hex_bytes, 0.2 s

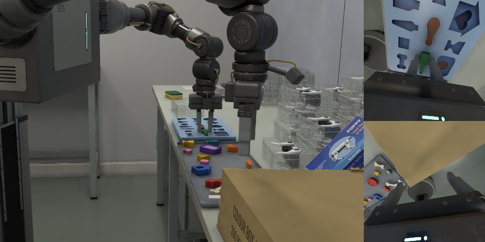R 130 248 926, 0 100 0, -22 0 -98, 110. L 87 411 1697, 0 100 0, 99 0 12, 27. Camera 452, 0 22 98, 100 -2 0

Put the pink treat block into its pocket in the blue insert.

8008008008008008000007F87FB781800800800C16
